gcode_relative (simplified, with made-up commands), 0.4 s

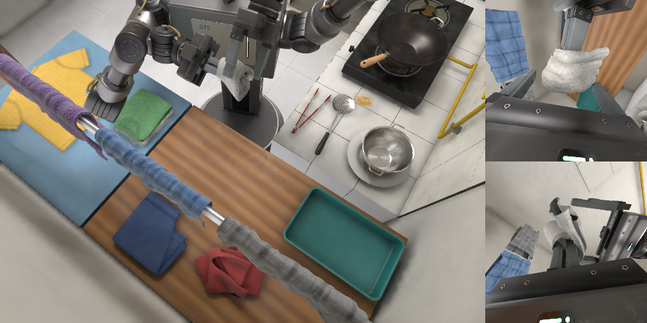R 426 97 1219, 39 90 17, -86 29 41, 4. L 425 130 1228, 70 -17 -70, -60 39 -70, 110. Base. Camera 841 224 1751, -37 -9 -93, -22 98 -1

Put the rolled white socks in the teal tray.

T1 G91 G1 X0.0 Y0.0 Z0.0 A0.0 B0.0 C0.0 S0.0
T2 G91 G1 X16.0 Y-4.0 Z-15.0
